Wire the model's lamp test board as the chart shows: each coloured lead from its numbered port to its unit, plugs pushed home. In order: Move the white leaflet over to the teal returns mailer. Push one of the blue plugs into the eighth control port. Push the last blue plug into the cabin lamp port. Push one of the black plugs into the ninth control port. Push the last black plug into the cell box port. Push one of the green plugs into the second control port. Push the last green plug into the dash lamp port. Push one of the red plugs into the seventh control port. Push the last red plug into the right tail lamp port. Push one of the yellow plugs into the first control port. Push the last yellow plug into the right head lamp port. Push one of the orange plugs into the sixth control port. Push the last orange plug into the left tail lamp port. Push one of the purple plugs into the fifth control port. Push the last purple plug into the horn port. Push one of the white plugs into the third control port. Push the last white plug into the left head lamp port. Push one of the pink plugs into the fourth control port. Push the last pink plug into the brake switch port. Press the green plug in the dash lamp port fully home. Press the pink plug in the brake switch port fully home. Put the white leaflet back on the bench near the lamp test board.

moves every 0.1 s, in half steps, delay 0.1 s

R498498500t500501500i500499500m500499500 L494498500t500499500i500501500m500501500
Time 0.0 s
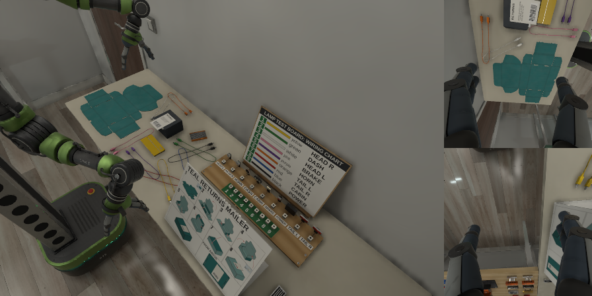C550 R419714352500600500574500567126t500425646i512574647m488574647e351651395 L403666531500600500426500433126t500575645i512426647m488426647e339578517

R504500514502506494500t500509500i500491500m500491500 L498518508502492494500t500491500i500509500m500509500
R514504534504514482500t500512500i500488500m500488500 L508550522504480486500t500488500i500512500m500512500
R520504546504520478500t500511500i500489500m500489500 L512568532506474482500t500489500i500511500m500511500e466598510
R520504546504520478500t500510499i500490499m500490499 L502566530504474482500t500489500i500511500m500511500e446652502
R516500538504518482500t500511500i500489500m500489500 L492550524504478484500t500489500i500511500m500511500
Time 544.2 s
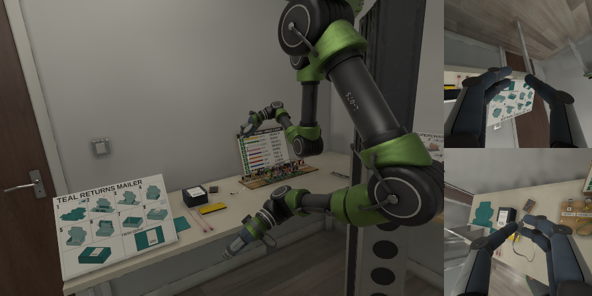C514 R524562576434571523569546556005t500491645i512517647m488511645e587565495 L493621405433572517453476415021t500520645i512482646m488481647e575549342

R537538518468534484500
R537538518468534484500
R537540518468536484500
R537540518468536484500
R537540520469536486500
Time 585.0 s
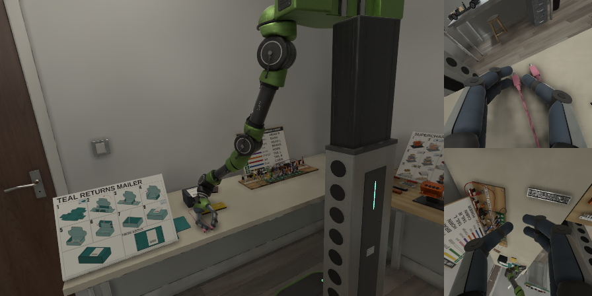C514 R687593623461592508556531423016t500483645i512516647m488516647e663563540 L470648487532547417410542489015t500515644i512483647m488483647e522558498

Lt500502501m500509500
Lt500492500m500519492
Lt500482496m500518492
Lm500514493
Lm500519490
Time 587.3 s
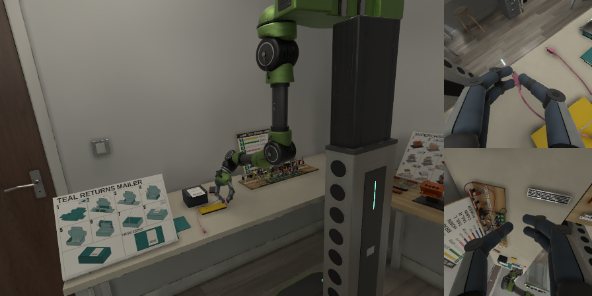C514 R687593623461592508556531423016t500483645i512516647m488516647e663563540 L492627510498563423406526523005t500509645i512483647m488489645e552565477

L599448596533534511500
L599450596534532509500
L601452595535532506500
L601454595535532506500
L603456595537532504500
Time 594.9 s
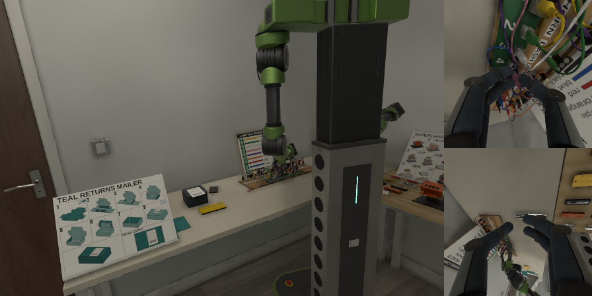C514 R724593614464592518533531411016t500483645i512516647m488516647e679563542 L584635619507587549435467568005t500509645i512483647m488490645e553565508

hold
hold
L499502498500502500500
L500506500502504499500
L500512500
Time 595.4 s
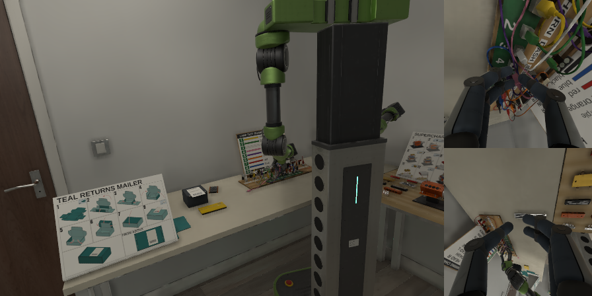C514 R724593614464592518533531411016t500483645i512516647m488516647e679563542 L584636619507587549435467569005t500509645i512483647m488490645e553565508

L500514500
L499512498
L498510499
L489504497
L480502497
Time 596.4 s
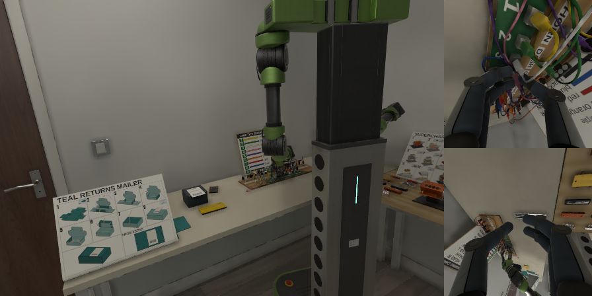C514 R724593615464592518533531411016t500483645i512516647m488516647e679563542 L581638619508587549436466569005t500509646i512483647m488490645e553565507

L518498499
L518500499
hold
L503504497
L499506498
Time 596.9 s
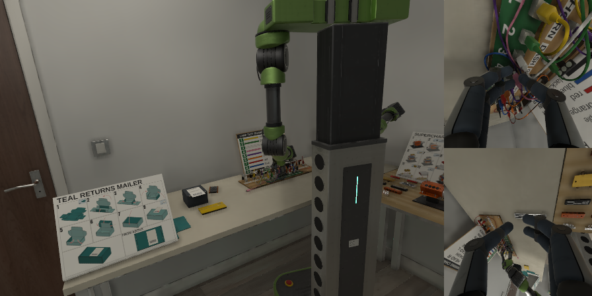C514 R724593615464592518533531411016t500483645i512516647m488516647e679563542 L583638619508587549436466569006t500509646i512483647m488490645e553565508

L498508499
L498512499
hold
hold
hold
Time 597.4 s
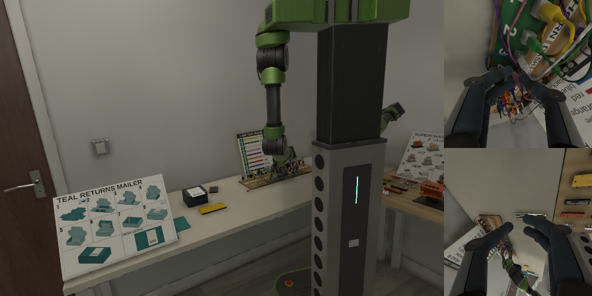C514 R724593614464592518533531411016t500483645i512516647m488516647e679563542 L583639619508586550436466569006t500510646i512483647m488490645e553565508

L496512501
L494514502
L494516500
L494514495
L497514497
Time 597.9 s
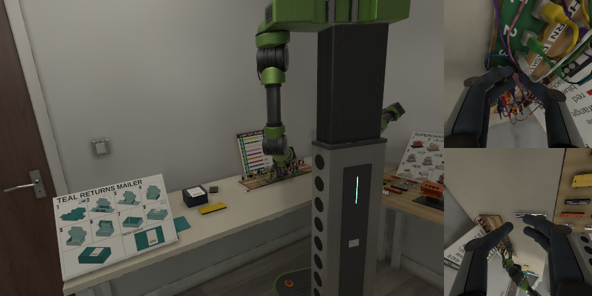C514 R724593614464592518533531411016t500483645i512516647m488516647e679563542 L583640619509586550436466569006t500510646i512483647m488491645e553565509

L499514496
L501510502
L501510502
L497510505
Lm500518491
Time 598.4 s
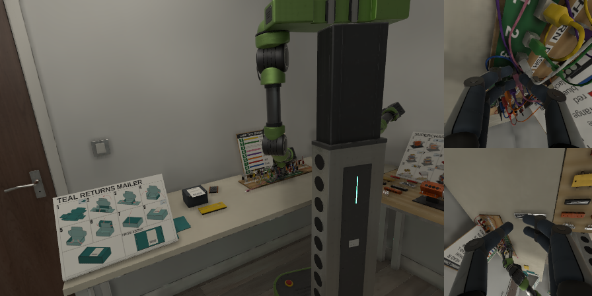C514 R724593614464592518533531411016t500483645i512516647m488516647e679563542 L584641619508586550436466569006t500510646i512483647m488491644e553565509

L494512502
hold
L494514500
hold
hold
hold
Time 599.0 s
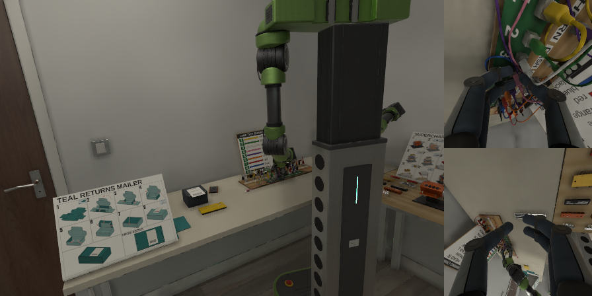C514 R724593614464592518533531411016t500483645i512516647m488516647e679563542 L584641619509586550436466569006t500510646i512483647m488491644e554565509

L496510499t500491497m500514494
Lt500497499m500505498
Lt500501500i500499500m500499500
Lt500502500i500497500m500498500
Lt500503499m500497500
hold
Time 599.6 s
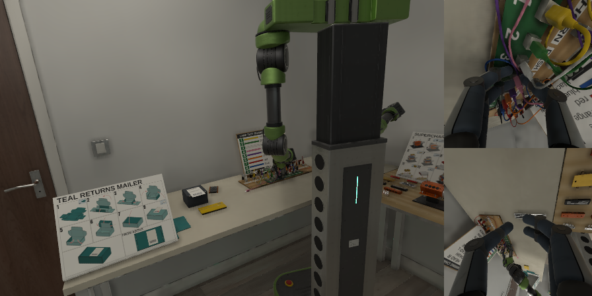C514 R724593614464592518533531411016t500483645i512516647m488516647e679563542 L583642620508586550436466569009t500512646i512483647m488489644e554565510

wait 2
Li500497501
hold
L497500497i500496501
L496494495
L496484493i500495501
L496468487
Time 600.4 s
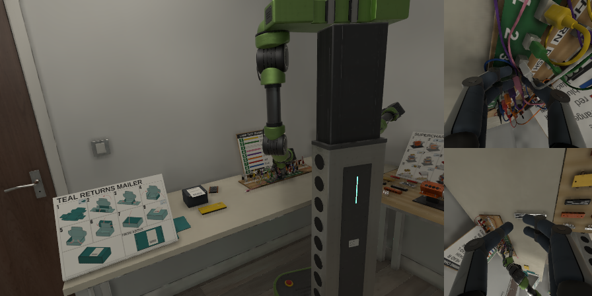C514 R724593615464592518533531411016t500483645i512516647m488516647e679563542 L583642620508587549436466569013t500514645i512481647m488487644e554565510

L496448480i500500501
L496422472i500504500
L494404466t500501500i500505499
L495394475t500503500i500505499m500500501
L495402483m500499502
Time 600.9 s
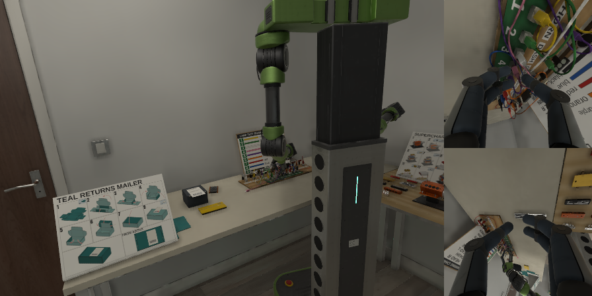C514 R724593615464592518533531411016t500483645i512516647m488516647e679563542 L583632616508587549436466569013t500514645i512481647m488487644e550564503

L498430492m500498502
L499460496
Li500501500
hold
hold
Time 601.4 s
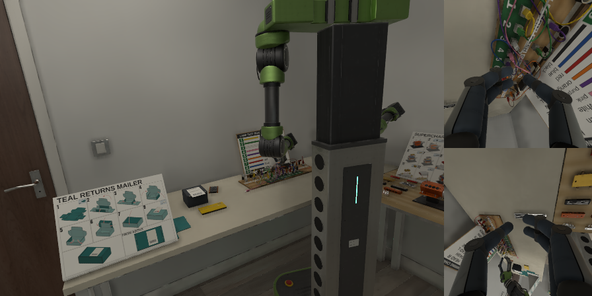C514 R724593615464592518533531411016t500483645i512516647m488516647e679563542 L582619614508587549436466569015t500517645i512484647m488485646e548564499

hold
L496496493488504501500t500508500i500491500m500490500
L494494487476510505500t500517500i500483500m500482500
L492492486467514508500t500517500i500482500m500482500
L491492484461516509500i500488500
L489492484459518510500
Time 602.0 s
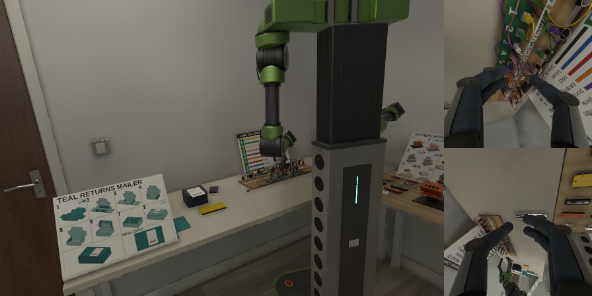C514 R724593614464592518533531411016t500483645i512516647m488516647e679563542 L582618613508591541439472574042t500530645i512471647m488471646e549564500

L487490483459518510500
L485488477459518508500
L486484473461518508500
L485482469461518508500
L487486470462516507500
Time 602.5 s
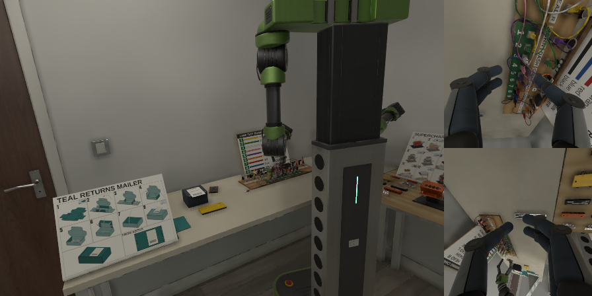C514 R724593615464592518533531411016t500483645i512516647m488516647e679563542 L579617609505599514450491586052t500535645i512466647m488466646e552565506

L502514485473512506500
L518544503
L530562516
L531562520
L523544514
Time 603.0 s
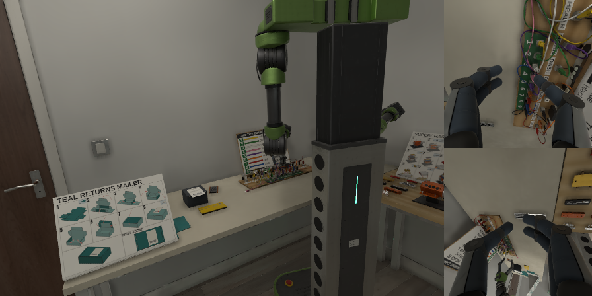C514 R724593614464592518533531411016t500483645i512516647m488516647e679563542 L580621606502600496457505590052t500535645i512466647m488466646e555565512

L512524505500500500500
hold
hold
L498500499
hold
L500504500
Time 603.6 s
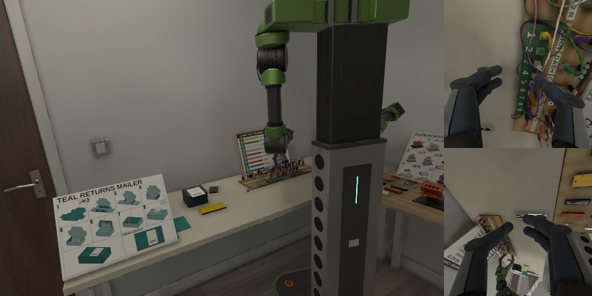C514 R724593614464592518533531411016t500483645i512516647m488516647e679563541 L583626608502600496457505590052t500535645i512466647m488466646e556565515

L508524506
L515548510
L515568510
L510578505
L504570501
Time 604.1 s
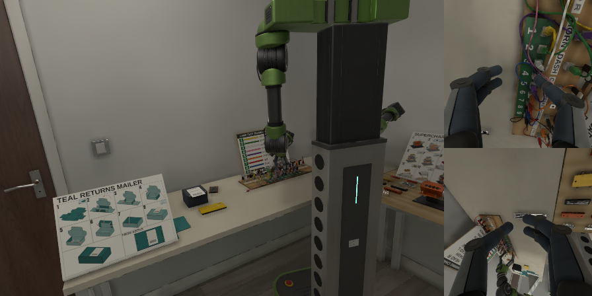C514 R724593614464592518533531411016t500483645i512516647m488516647e679563542 L585632610502600496457505590052t500535645i512466647m488466646e557565518

L499554498
L495532506
L491516513
L487508520
L486506523
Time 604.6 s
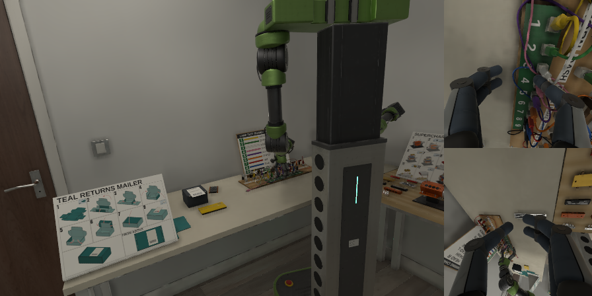C514 R724593614464592518533531411016t500483645i512516647m488516647e679563541 L586642611502600496457505590051t500534645i512466647m488466646e559564521

L485506525t500504501
L483506528t500506501
L483506528t500508502
L483504528t500510502
L489502518
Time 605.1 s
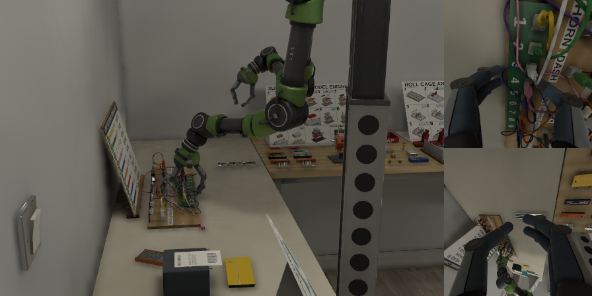C516 R516619834471592473595531501016t500483645i512516647m488516647e569589767 L467669702505600500401505491051t500534645i512466647m488466646e545590649

L490496497t500500499
L503486498t500497499
L509470498
L506446498
L505426496
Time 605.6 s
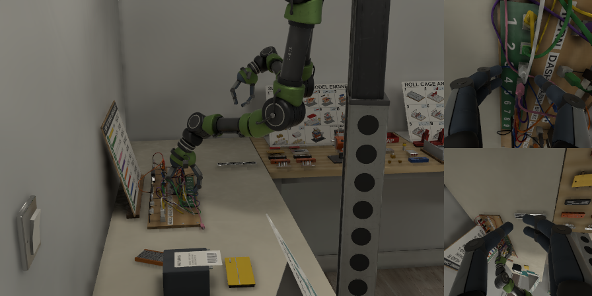C516 R516619834471592473595531501016t500483645i512516647m488516647e569589767 L464668702505600500401505491053t500536645i512466647m488466646e544590650

L534416489
L567418483
L571440482
hold
hold
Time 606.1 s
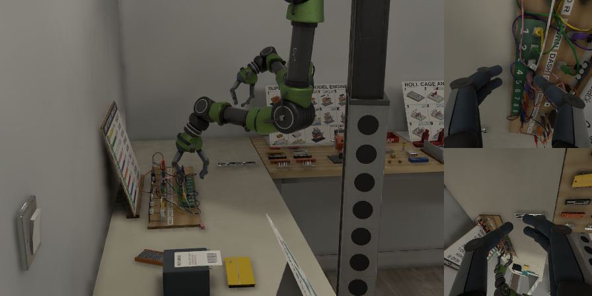C516 R516619834471592473595531501016t500483645i512516647m488516647e569589767 L472654700504600501401504491053t500536645i512466647m488466646e551591644

hold
hold
hold
L501490502508496511500t500496500i500505500m500504500
L502480503518492524500t500488500i500512500m500512500
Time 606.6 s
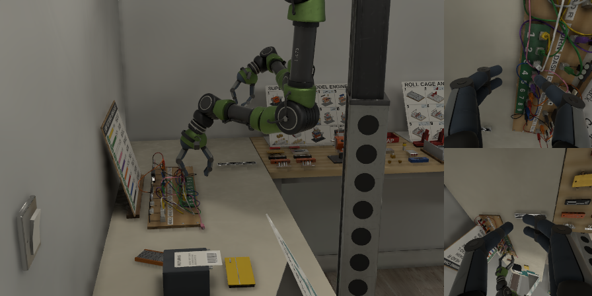C516 R516619834471592473595531501016t500483645i512516647m488516647e569589767 L474652700505600500401505491053t500536645i512466647m488466646e552591643

L502476503523488535500t500488500i500512500
L503474500527488540500t500488500i500513500m500512500
L502472496530488540500t500497499i500504499m500502500
L501466492530488540500t500487496i500511497m500510498
L490458487531488539500t500498500i500502500m500502500
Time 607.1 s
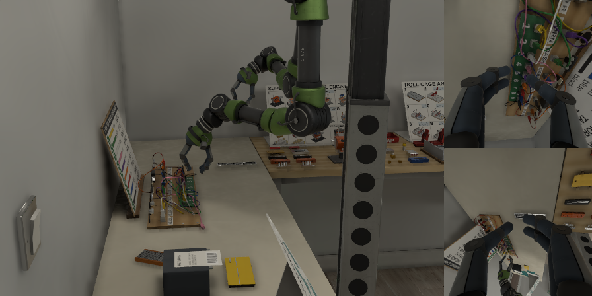C516 R516619834471592473595531501016t500483645i512516647m488516647e570589767 L474648701484598513402486483026t500522645i512480647m488479646e560591635

L481460484529490539500t500490497i500509498m500508498
L473496490521492529500t500502502i500499501m500500501
L473540500512496516500t500496499i500504499m500504499
L476572511t500504502i500497501m500498501
L478576514i500497501m500499501
